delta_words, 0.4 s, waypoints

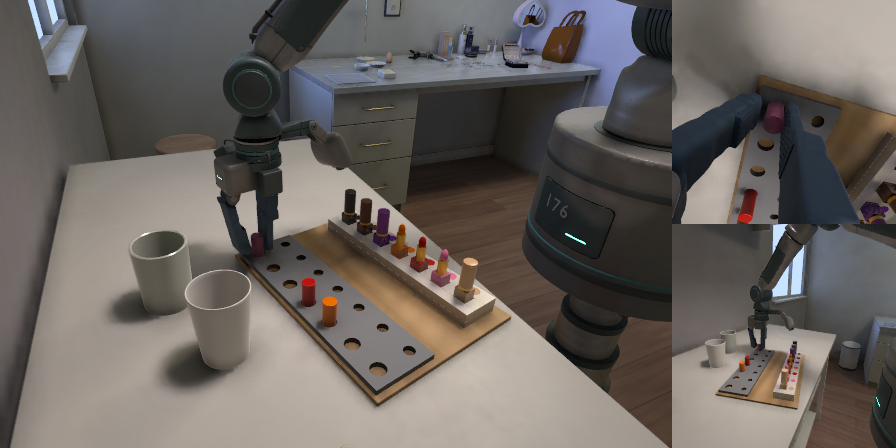R -107 382 609, 0 100 0, 80 0 60, 25. Base. Camera 419, 1 50 87, 100 -3 0

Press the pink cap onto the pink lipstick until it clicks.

R right 0 tipaway 0 close 25 B500500500
